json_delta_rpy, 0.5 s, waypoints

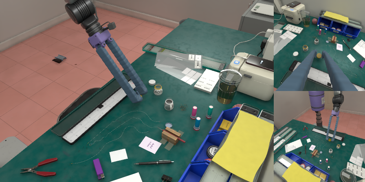R 570 -723 67, 7 -58 -81, -98 -21 7, 32. Camera -65 -1194 767, 60 46 -65, 58 -81 -3

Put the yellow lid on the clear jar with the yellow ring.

{"arm": {"position": {"x": 98.2, "y": 15.6, "z": 23.0}, "rotation": {"roll": 2.6, "pitch": -3.0, "yaw": 4.6}, "grip": 0.14}}
